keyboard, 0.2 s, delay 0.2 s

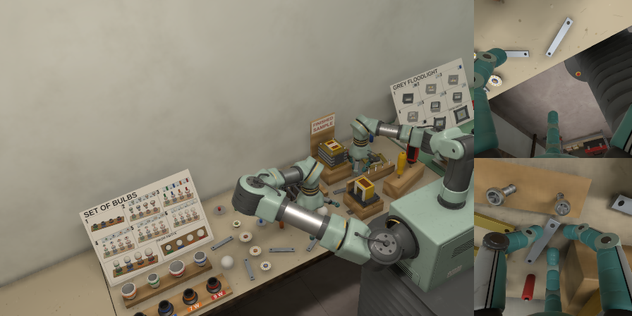R 376 1319 1458, 0 100 1, -100 0 -9, 30, tips 0 -23 147, 20 12 147, -20 11 147. L 124 1194 1074, 0 100 0, 90 0 44, 142, tips 0 112 126, 61 -35 147, -62 -36 147. Base. Camera 1344, -7 63 77, 99 12 0

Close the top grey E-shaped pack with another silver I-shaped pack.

R> x1
